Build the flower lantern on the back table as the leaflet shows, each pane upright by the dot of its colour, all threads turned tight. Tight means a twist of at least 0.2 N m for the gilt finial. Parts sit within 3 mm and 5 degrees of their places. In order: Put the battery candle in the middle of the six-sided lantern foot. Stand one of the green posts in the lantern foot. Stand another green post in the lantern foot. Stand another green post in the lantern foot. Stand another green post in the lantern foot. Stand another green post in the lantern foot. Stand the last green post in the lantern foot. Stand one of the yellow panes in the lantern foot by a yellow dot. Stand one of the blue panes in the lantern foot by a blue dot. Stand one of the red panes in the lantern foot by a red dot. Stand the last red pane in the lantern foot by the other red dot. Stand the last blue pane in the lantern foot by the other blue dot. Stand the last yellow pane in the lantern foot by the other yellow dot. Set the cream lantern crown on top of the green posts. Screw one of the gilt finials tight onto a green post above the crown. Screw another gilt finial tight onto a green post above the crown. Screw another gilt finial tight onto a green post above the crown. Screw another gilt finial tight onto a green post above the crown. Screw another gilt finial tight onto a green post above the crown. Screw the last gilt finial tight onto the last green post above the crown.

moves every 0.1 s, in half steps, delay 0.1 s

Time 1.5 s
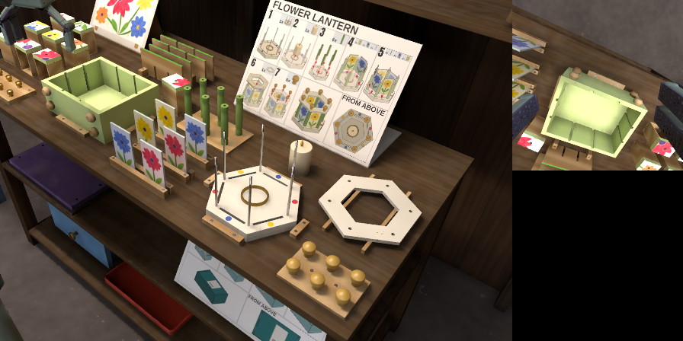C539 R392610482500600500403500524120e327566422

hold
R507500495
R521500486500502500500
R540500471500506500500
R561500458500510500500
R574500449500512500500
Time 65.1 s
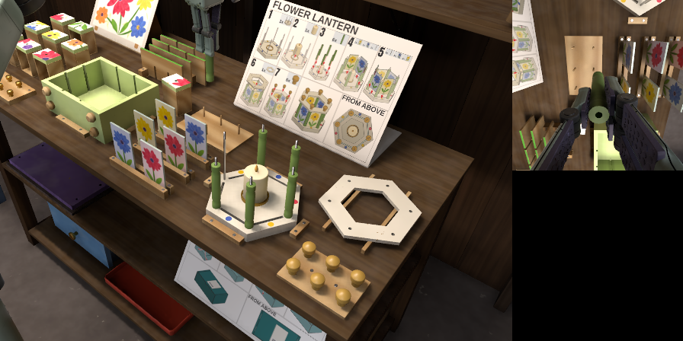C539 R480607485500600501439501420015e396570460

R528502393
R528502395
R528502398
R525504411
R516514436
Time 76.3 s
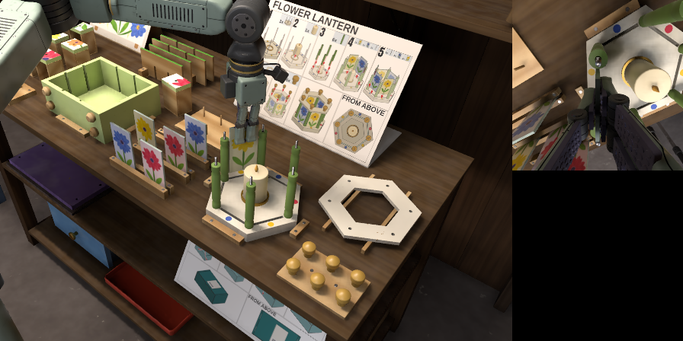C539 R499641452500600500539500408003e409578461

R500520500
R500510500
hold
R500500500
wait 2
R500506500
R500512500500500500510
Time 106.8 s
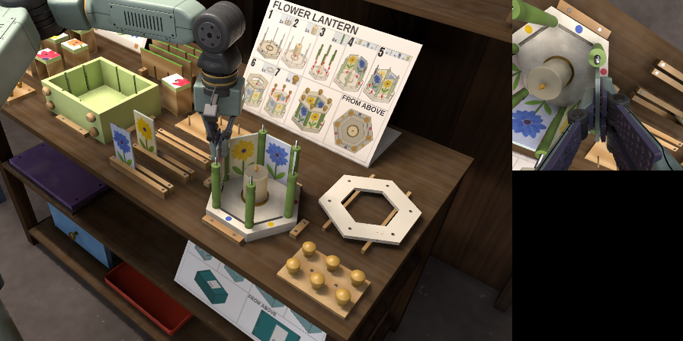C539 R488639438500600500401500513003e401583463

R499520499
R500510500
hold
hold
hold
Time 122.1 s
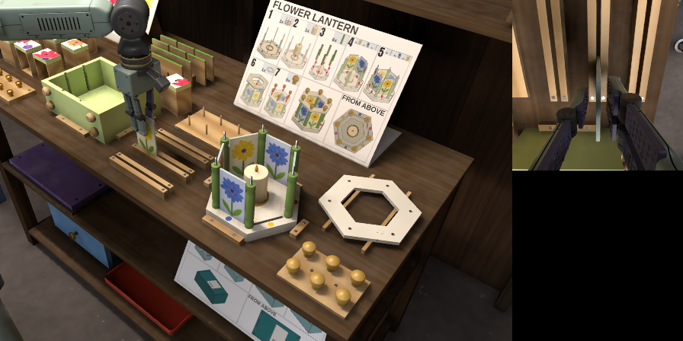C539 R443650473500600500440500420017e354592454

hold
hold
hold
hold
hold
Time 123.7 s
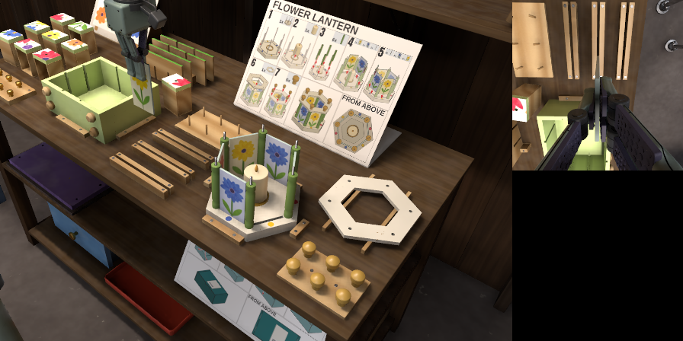C539 R445613471500600500440500420003e359573453

R582472437500470500500
R586490433500464500500
R585500434500462500500
R581502439499462499500e576488512
R578500442499462499500e577504517
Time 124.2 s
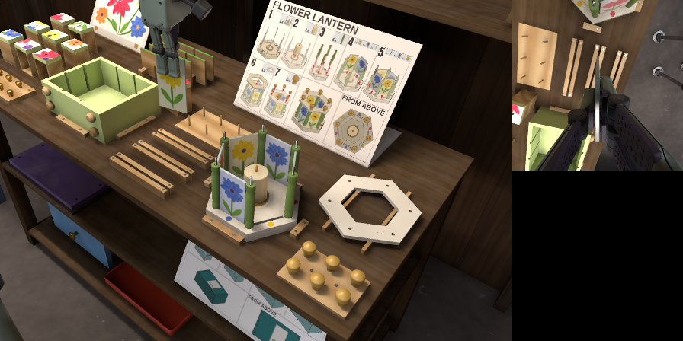C539 R465605456499600501465500406003e377561454

R575500442499462499500e578498509
R577502440501462499500e582504508
R578500439501460499500e584502501
R578500442499460499500e583494492
R578500442499462499500e589504492
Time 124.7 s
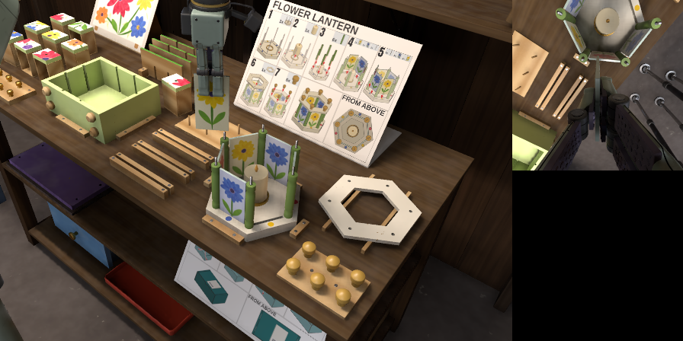C539 R486606440499600500500500400003e399561456

R582500434501462499500e594504486
R586502433501464499500
R582510437501468499500e591504475
R569520446500476497500e580526484
R541532467499486499500e548528495
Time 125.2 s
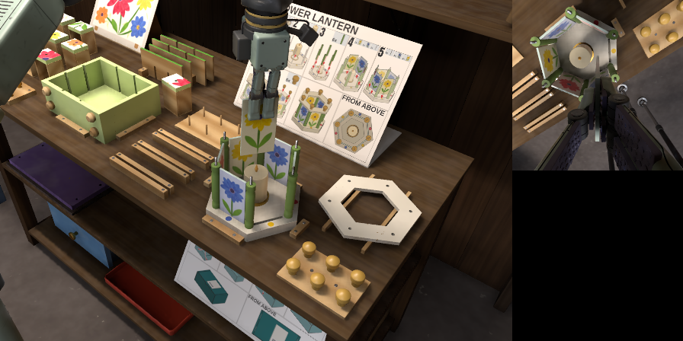C539 R508606423499600500533501406003e424561451

R516536488e517522502
R503522500
R499508501
hold
hold
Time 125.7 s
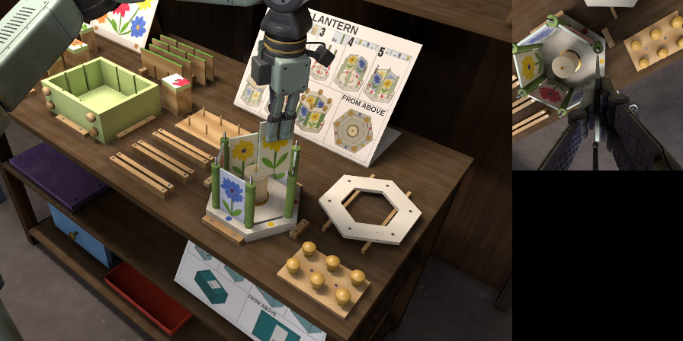C539 R514613419500600500539500408003e431566451

R500510500501500499500
R499524499
R499540499
R500550500
R500564500
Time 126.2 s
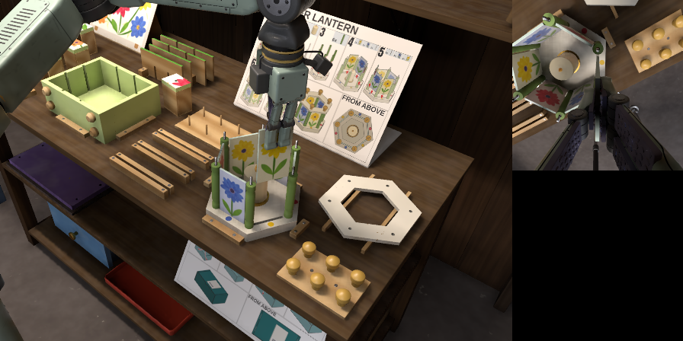C539 R514617418500600500539500408003e430568452

R500574500
R499578501
R500576500
R500560500
R500544500
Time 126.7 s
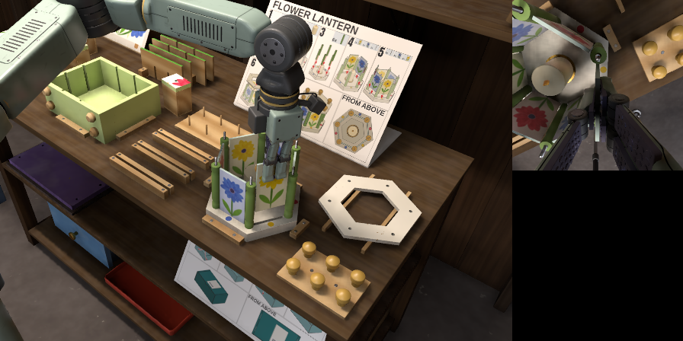C539 R514637418500600500539500408003e431576455

R500532500
R500520500
R500510500
hold
hold
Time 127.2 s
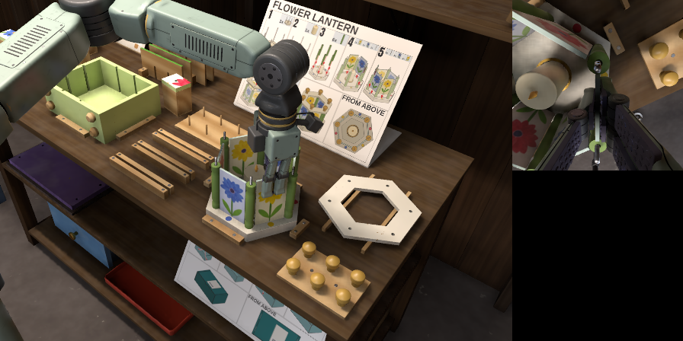C539 R514645418500600500539500408003e431580455

R500508500
R500514500500500500510
R500510500500500500503
hold
hold
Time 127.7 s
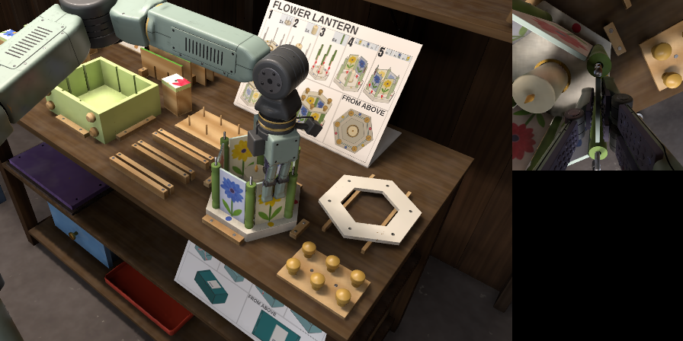C539 R514647418500600500539500408008e431581456

R500498500
R500490500
R500482500
R500476500
R500476500
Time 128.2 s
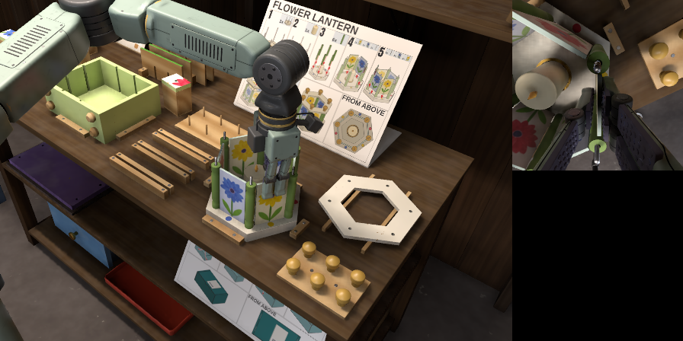C539 R514644418500600500539500408008e431580456

R500476500
R500474500
R500476500
R500474500
R500460500
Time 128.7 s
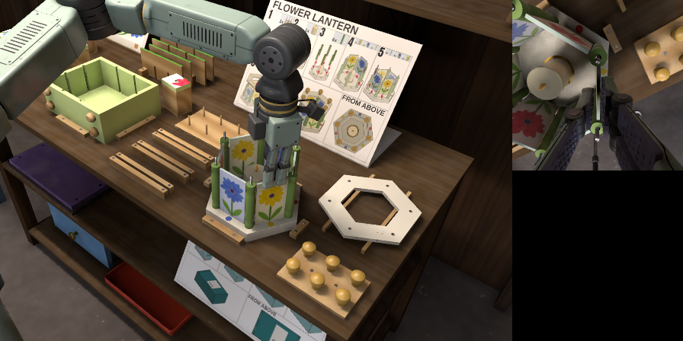C539 R513637418500600500539500408008e430576455

R500448500
R500450500
R500460500
R500476500
hold
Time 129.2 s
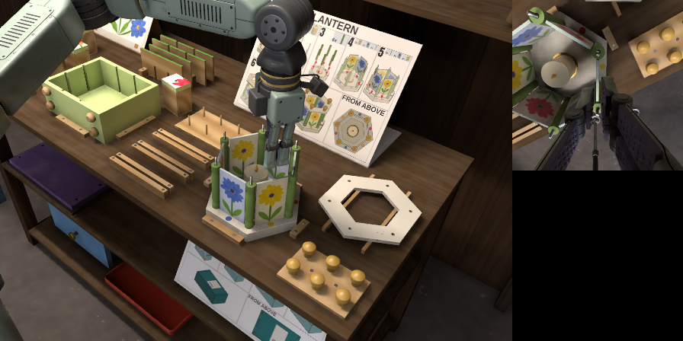C539 R513626418501600500539500408008e430571453

hold
hold
R514502499500508500540
R528502499500518500540
R542502498500532500540
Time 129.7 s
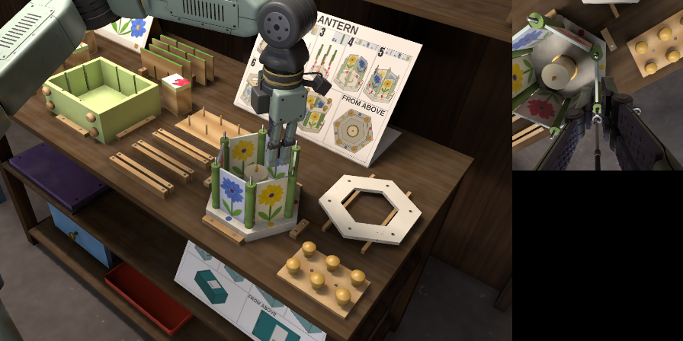C539 R515625418500600500535500406010e431571453

R552502496500544500540
R559504498500552500540
R561504499500556500540
R559504498501556499538
R558506496501556499500
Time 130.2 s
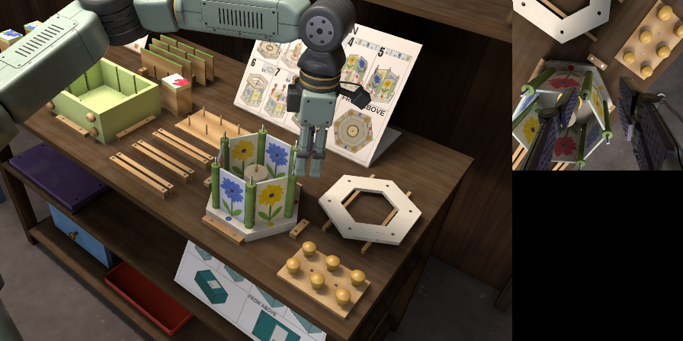C539 R530626418500600500492500400051e444575447

R559512498501558499500
R562518497501558499500
R568530497500550500500
R571542497500540500500
R559558498501522499500
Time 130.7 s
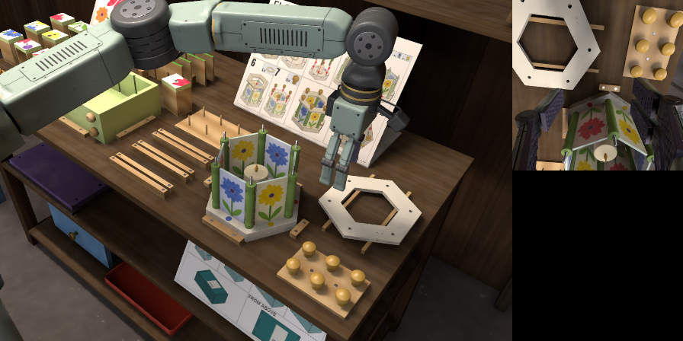C539 R547631417499600499445499416076e458580437

R545568498
R525558499
R510540501
R503520500
hold
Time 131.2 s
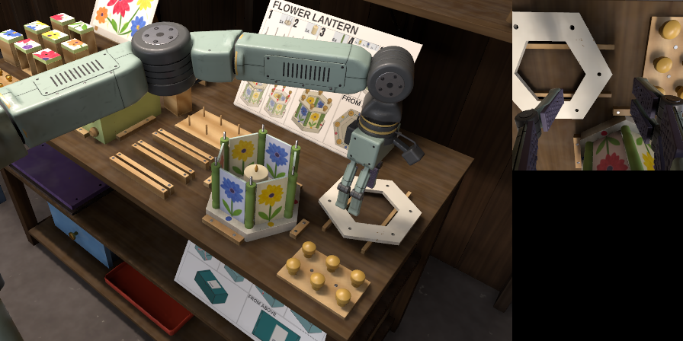C539 R555645417499600500440500420076e466588431

hold
hold
R501514501
R501532501499502499500
R499554501
R499568501
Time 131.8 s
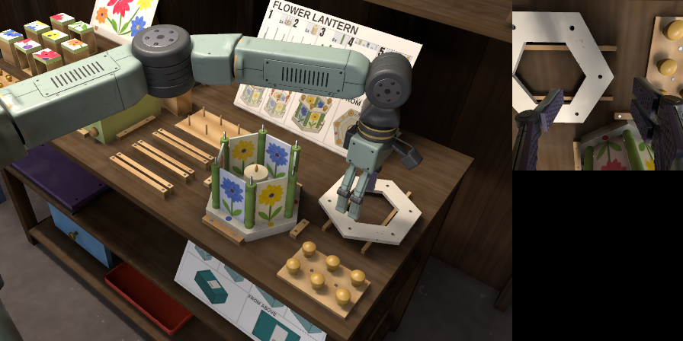C539 R555648417500600500440500420076e466590431

R500572500
R500570500
R500556500
R500540500
R500522500
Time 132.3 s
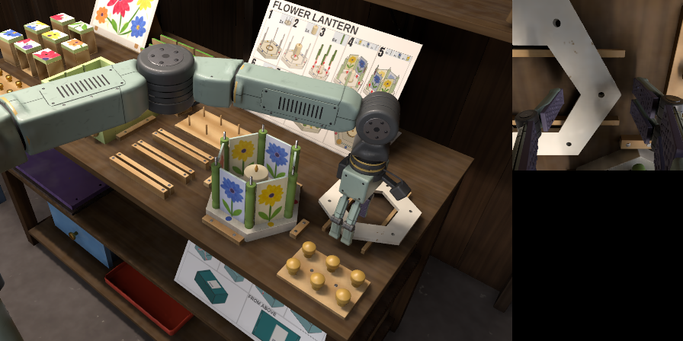C539 R555666417500600500439500420076e466599432

hold
hold
R500500500500500500460
R500500500500500500460
R500500500500500500460
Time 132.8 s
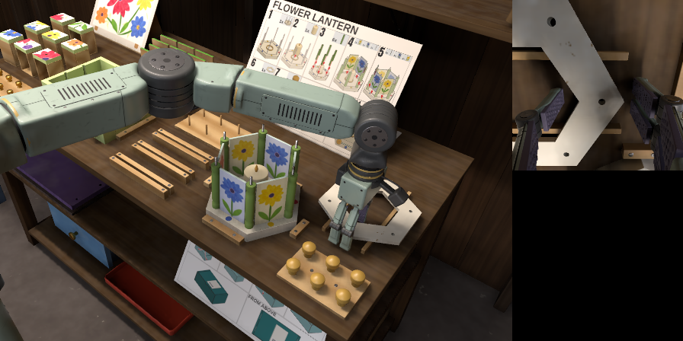C539 R555669417500600500439500420073e466600432

R500500500500500500460
R500500500500500500460
R500500500500500500460
R500500500500500500490
R500500500500500500490
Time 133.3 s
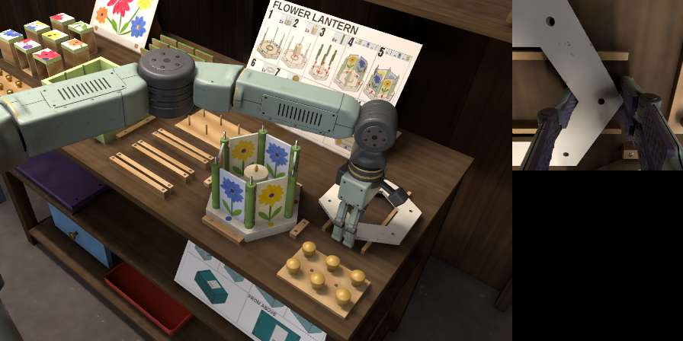C539 R555669417500600500439500420048e466600432

R500500500500500500490
hold
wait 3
R500484500
R500464500
R500440500
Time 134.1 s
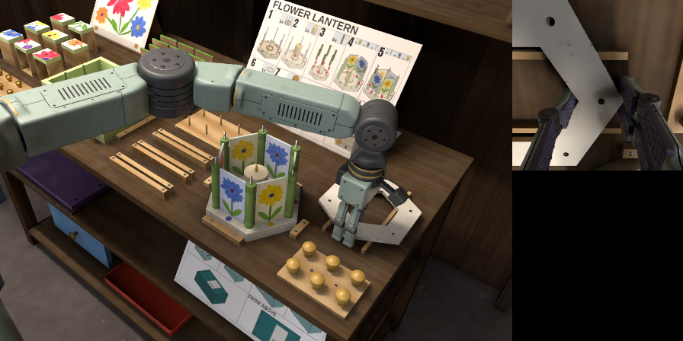C539 R555668417500600500439500420047e466600432

R499424501
R493406502
R483396504
R465396506
R447406508501504501500
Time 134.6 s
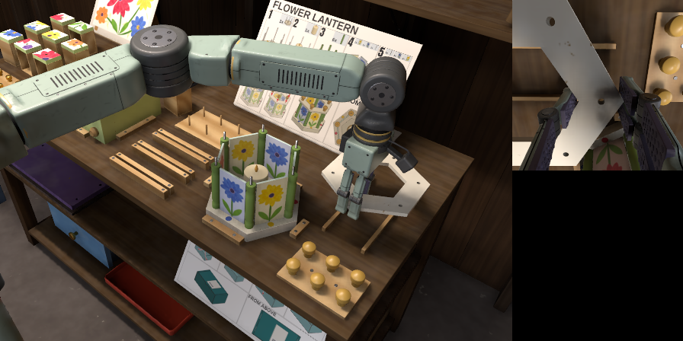C539 R553646417501600500440500420047e464589433

R424424512501512501500
R409442514499520501500e426476560
R396466518499526501500
R390482519499528501500
R389494517500530503500
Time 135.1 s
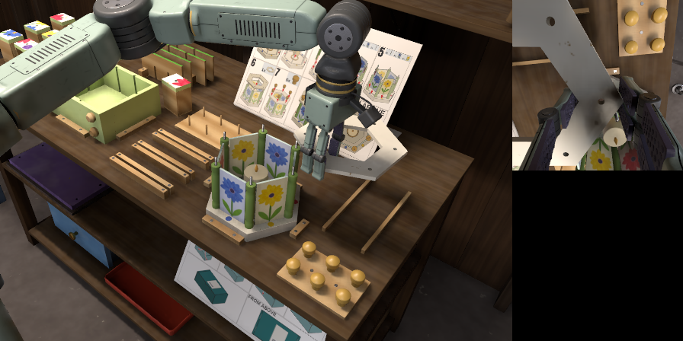C539 R536629420501600500432501427047e447580447

R392498517499532504500
R390502519497532503500
R388502519499530501500
R392502517499526501500
R403502514499522501500
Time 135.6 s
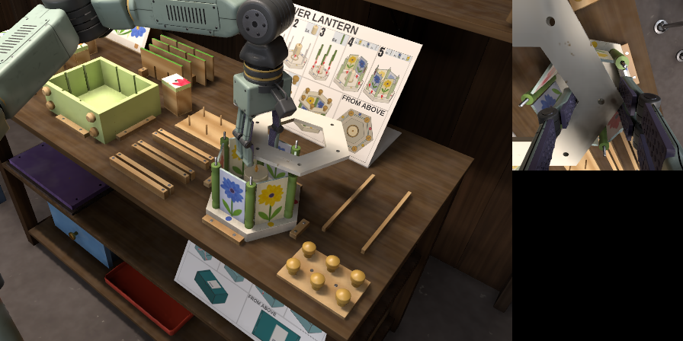C539 R504627425501600500413501451047e421580459

R431512510499514501500
R459518506499508501500
R482514502
hold
hold
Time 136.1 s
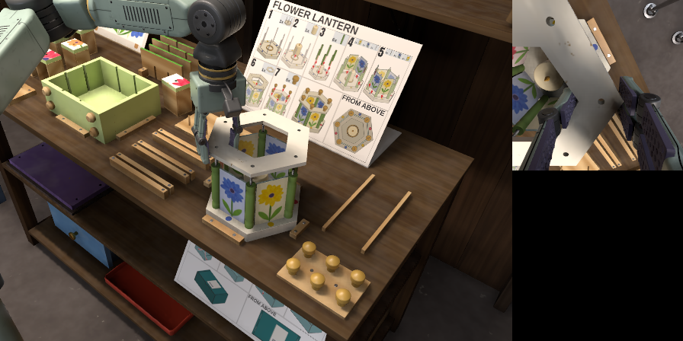C539 R488630428500600499408500461047e406583463

hold
R500512500
R499522499
R500524500
R500518500
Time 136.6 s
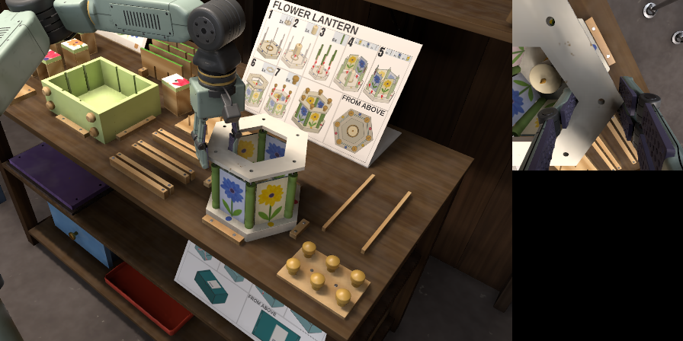C539 R488633427500600499408499461047e405584463

R500510500
hold
R500500500
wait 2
R500506500
R500512500
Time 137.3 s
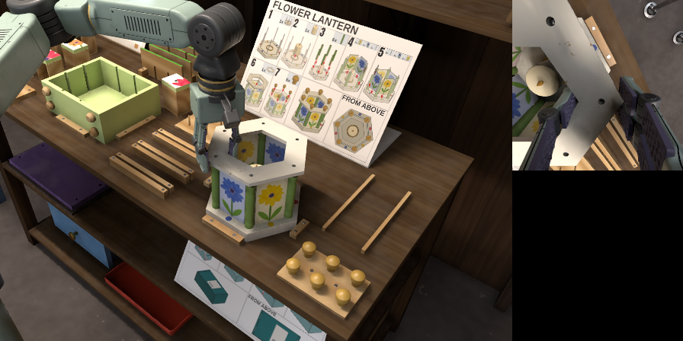C539 R488635428500600499408500461047e405586463

R500516500
R500514500
R500510500
R500504500500500500515
hold
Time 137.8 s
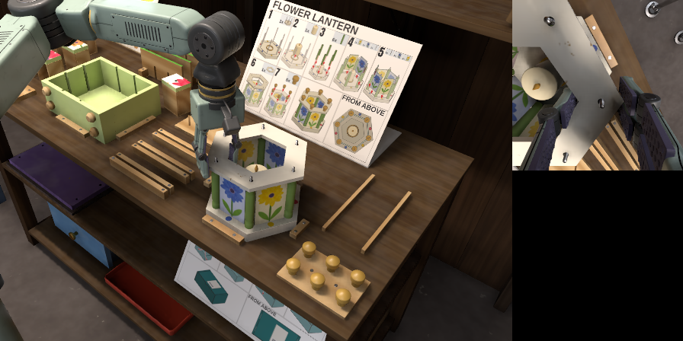C539 R488638428500600499408500461047e405587464

hold
hold
hold
hold
R500498500
R500484500
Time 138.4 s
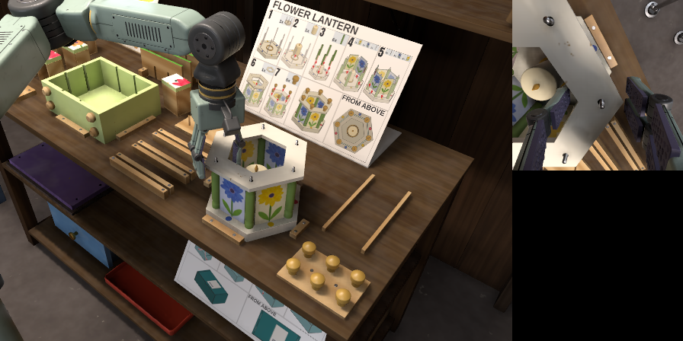C539 R488639428500600499408500461062e405587464

R500464500
R507438495500498500500
R519422488500492500476
R548446471501464501500e556462484
R577480454501434501500
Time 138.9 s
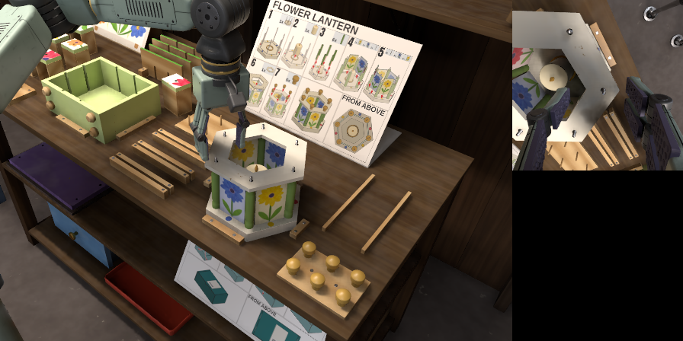C539 R491625426500600499410500456060e408581462

R587502447500420500500
R581506450501416499500
R576506453501414499500
R575508454501416499500
R573510456501416499500
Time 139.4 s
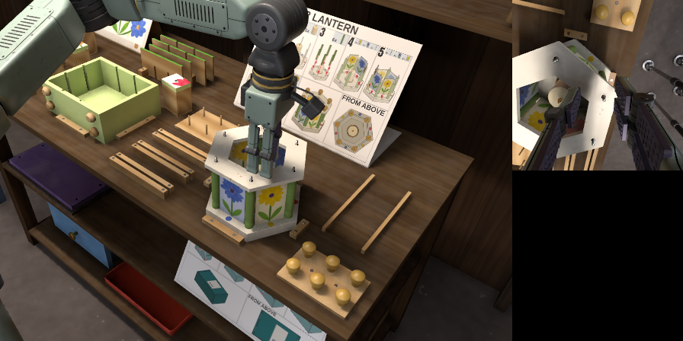C539 R512625413499600500463500407038e430572454

R572512457499414499500
R568526459500414497500
R559544465501418499500
R543566474501416499500
R528586485501416499500
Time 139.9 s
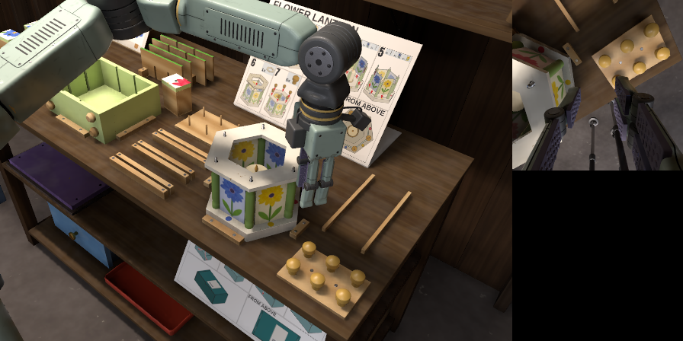C539 R529632402499600500538500408038e447570443

R514594494500426497500
R507590495499440499500
R501570499499464499500
R501548499
R500524500
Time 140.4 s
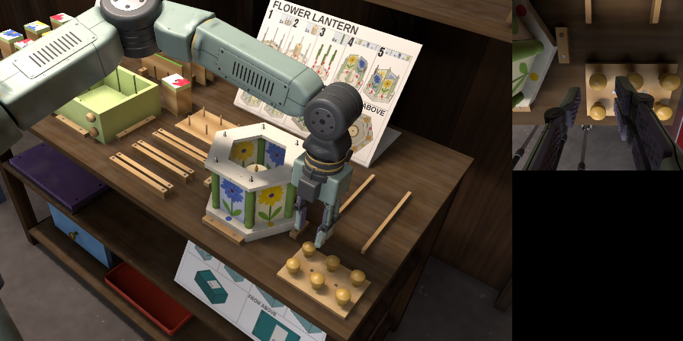C539 R532653400500600500580500440038e453577441

R500508500
hold
hold
R500510503
R500524503
R501538501
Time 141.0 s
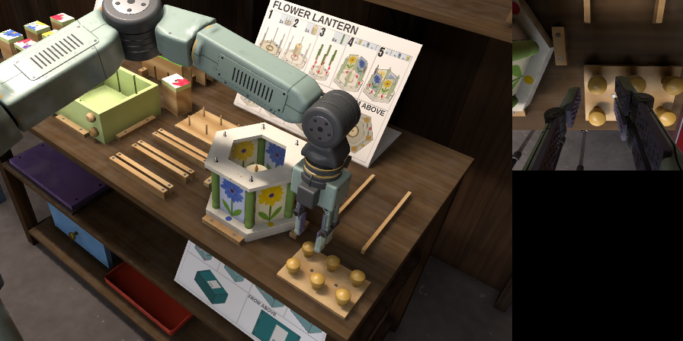C539 R532656400500600500580500439038e453579442

R500546500
R500542500
R500530500
R500516500
hold
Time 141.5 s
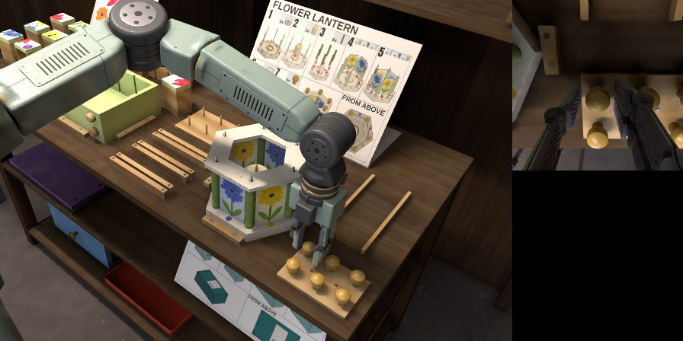C539 R533665401500600500580500439038e455584442

hold
R500498500501500501462
hold
R500500500500500500500
hold
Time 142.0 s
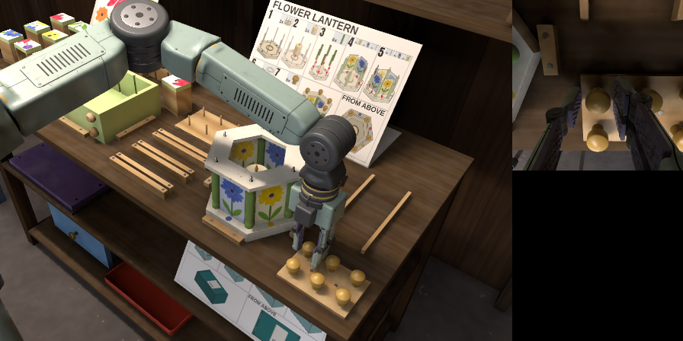C539 R532666400500600500579501439033e455584441

hold
hold
hold
hold
hold
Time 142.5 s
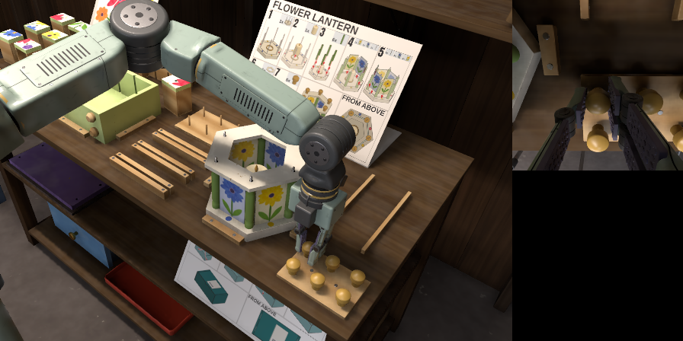C539 R532667401500600500580500439023e455584442

hold
R500486500
R500468500
R500442500
R500420500500494500500
R500396500500476500500
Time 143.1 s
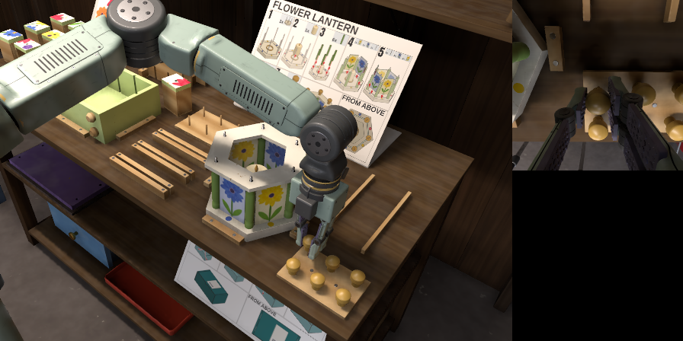C539 R532660401500600500580500439023e454581442

R500386500500456500500
R501380499499440501500e491456489
R500386503500432503500e493474493
R492408520500424503500e490492505
R485430537500418500500e478486512
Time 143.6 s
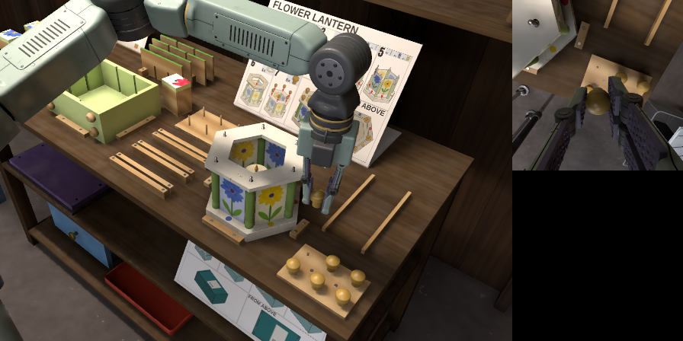C539 R532630401500600500597500477023e450568440

R477460558500412500500e469502525
R475482569500414500500e462506530
R475500569499424501500e461502527
R476504562500434503500
R481514545501452501500
